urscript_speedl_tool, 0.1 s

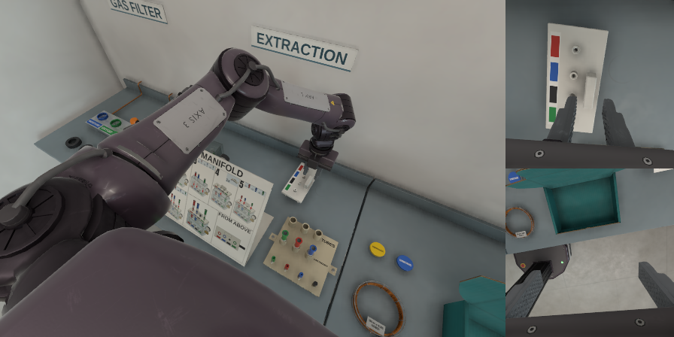R 565 247 -121, 0 100 0, 81 0 -59, 110. L 200 621 461, 0 100 0, 85 0 -52, 29. Base. Head 36 52. Camera 724, 0 79 61, 100 0 0

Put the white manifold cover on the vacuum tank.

speedl(in_tool([-0.001, -0.004, -0.002, 0.00, 0.00, 0.00]), a=5) # right
rq_move(0) # right
speedl(in_tool([-0.005, -0.001, 0.038, 0.00, 0.00, 0.00]), a=5) # left
rq_move(188) # left
set_base([0.000, 0.000, 0.00])
set_head([0.00, 0.00])
